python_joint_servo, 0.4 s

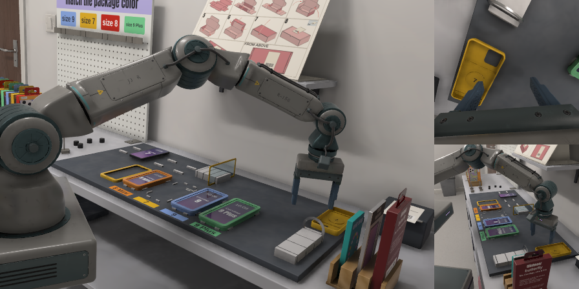R joints -11 62 -40 62 43 68 95, 728 -75 829, 5 7 -100, -83 55 0, 83. Torso joints 453. Base. Camera 16 -801 1223, 48 84 -26, 88 -47 9
arm.servo_j([-0.185, 1.085, -0.697, 1.078, 0.754, 1.179, 1.651])
arm.gripper.move(0.083)
torso.move(0.453)
base.move(0.000, 0.000, 0.000)

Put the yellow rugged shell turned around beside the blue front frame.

arm.servo_j([-0.099, 1.168, -0.732, 0.917, 0.878, 1.157, 2.102])
